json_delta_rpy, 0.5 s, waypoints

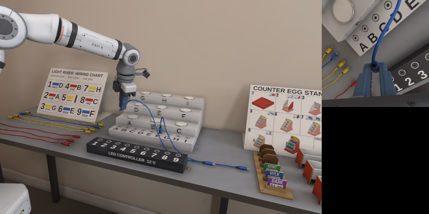R 453 425 177, -15 26 -95, 51 -80 -30, 11. Base. Camera 584 -418 427, 4 96 -29, 100 -3 3

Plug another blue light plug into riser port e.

{"arm": {"position": {"x": 80.8, "y": 20.4, "z": 4.1}, "rotation": {"roll": 9.8, "pitch": -25.3, "yaw": 15.7}, "grip": 0.00}}
